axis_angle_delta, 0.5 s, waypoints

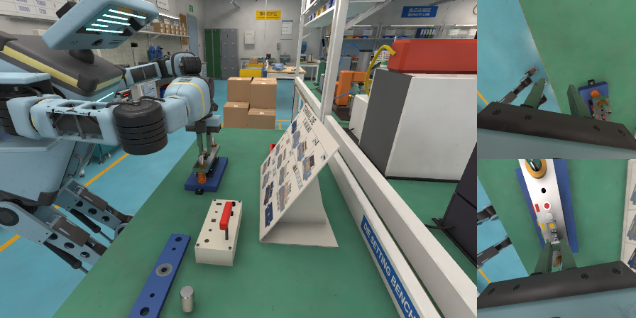R 502 -112 117, 0 1 -100, 97 -26 0, 17. L 463 182 166, 0 -1 -100, 71 -71 1, 45. Base. Camera 506 -919 449, 13 90 -42, 99 -14 0

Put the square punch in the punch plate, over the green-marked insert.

right position: 0.0 -0.1 -0.7; gripper: 0.8
left position: 0.0 0.0 0.0
